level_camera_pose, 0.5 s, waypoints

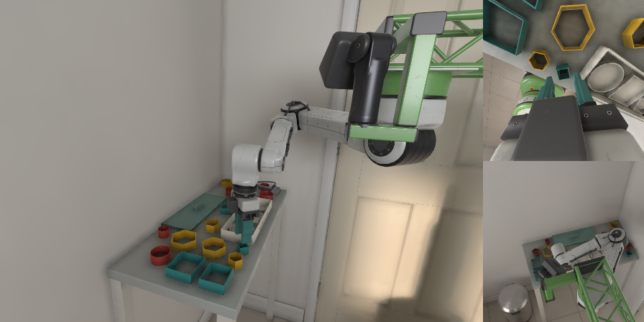R 18 372 602, -1 100 0, -36 0 93, 40. Camera 434, 1 25 97, 100 -4 0
R504593401499600500464500593040

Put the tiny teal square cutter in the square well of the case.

R505601401500600499460500592040
